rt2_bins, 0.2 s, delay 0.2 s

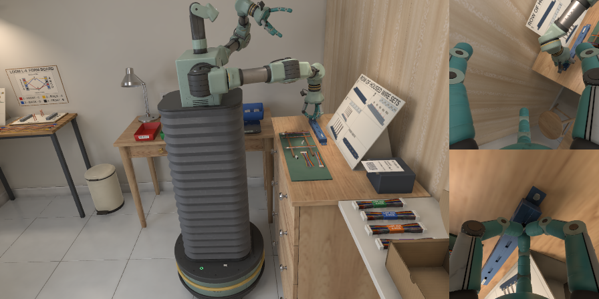R 559 105 984, 2 0 -100, 100 0 1, 5, tips 0 -11 133, 10 5 133, -9 5 133. L 408 248 1429, 77 -40 -49, -56 -79 -25, 142, tips 0 82 147, 71 -41 147, -71 -41 147. Base. Camera 228 -1411 1588, -9 89 -45, 99 5 -9

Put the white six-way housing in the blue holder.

0 128 128 127 128 128 128 255 128 128 128 128 128 128 128 128 128 128 128 128 128 128 128 0 128 128 128 128 128 128 128 128 128 128 128 128
